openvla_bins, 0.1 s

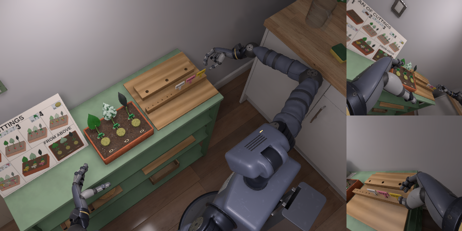R 174 -249 1688, -65 69 33, -58 -72 37, 18, tips 15 30 124, 24 63 125, 6 63 126, -10 40 66, -21 39 59. L -286 224 1267, 61 -58 54, 79 52 -33, 96, tips 15 12 123, 21 -106 124, 4 -106 125, -13 -107 122, -28 -104 102. Base. Camera 1480, 2 -47 -88

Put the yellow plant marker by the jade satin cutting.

124 132 130 128 128 128 48 128 128 128 128 128 128 128 128 128 128 128 128 128 128 128 128 128 128 128 128 128 255 128 128 128 128 128 128 128 128 128 128 128 128 128 128 128 128 128 128
